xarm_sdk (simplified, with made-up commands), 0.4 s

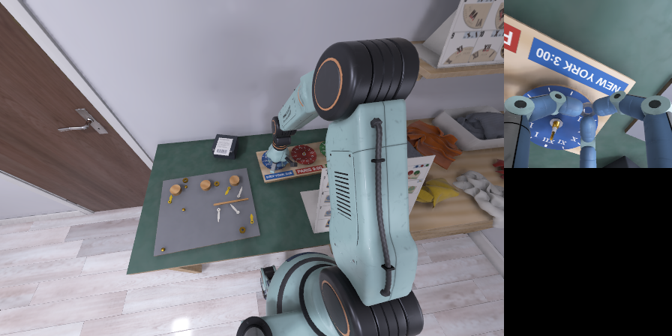R 476 34 76, -1 1 -100, -2 100 1, 14, tips 0 -15 131, 13 7 132, -13 7 132. Base. Head -7 56. Camera 40 201 733, 56 -7 -83, -13 -99 0
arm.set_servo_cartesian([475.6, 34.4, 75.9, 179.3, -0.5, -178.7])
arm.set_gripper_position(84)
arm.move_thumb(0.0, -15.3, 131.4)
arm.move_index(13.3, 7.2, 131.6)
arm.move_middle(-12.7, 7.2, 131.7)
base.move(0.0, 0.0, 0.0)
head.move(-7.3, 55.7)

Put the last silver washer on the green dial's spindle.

arm.set_servo_cartesian([502.4, -61.6, 85.7, 179.5, -0.2, -191.1])
arm.set_gripper_position(0)
arm.move_thumb(0.0, -13.7, 130.9)
arm.move_index(11.1, 6.3, 130.5)
arm.move_middle(-9.5, 5.5, 130.0)
